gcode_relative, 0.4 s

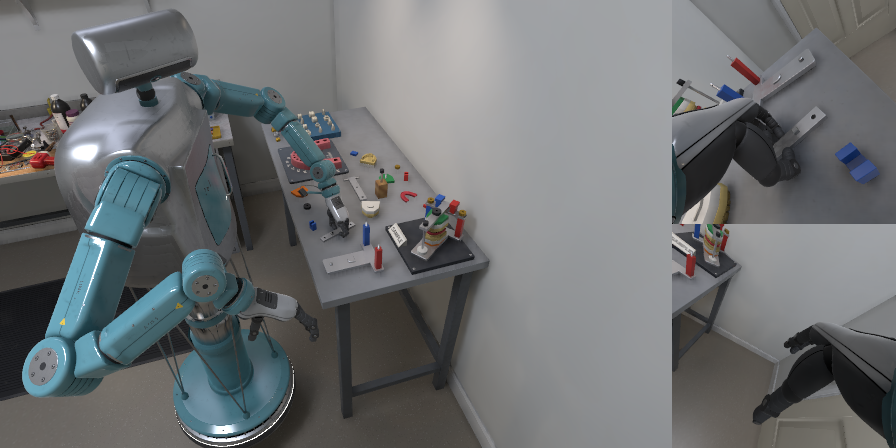R 307 -394 265, 0 0 -100, 100 0 0, 96, tips 15 -12 123, 21 106 124, 4 106 125. L 446 194 -5, 0 0 -100, -52 86 0, 8, tips 18 -30 106, 18 -63 107, 6 -44 65. Base. Camera 410 -895 963, 2 76 -65, 100 -6 -4

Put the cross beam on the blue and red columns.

T2 G91 G1 X-0.1 Y-0.1 Z48.6 A0.0 B0.0 C0.0 S0.0
T2 M100 (middle) 0.0 -1.0 -1.4
